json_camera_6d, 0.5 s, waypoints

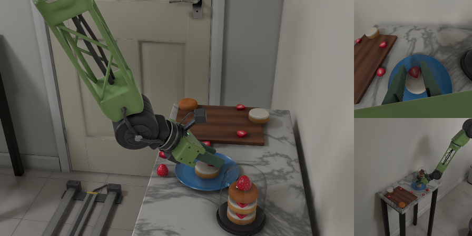R 94 95 970, 75 37 55, 37 46 -81, 33. Base. Camera 604, -1 -87 -50
{"arm": {"position": [0.094, 0.095, 0.970], "rotation": [0.552, -0.808, -0.207, 0.367, 0.459, -0.809], "gripper": 0.033}, "base": [0.000, 0.000, 0.000]}

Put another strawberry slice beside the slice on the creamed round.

{"arm": {"position": [0.124, 0.035, 1.003], "rotation": [0.544, -0.823, -0.165, 0.440, 0.447, -0.779], "gripper": 0.037}, "base": [0.000, 0.000, 0.000]}
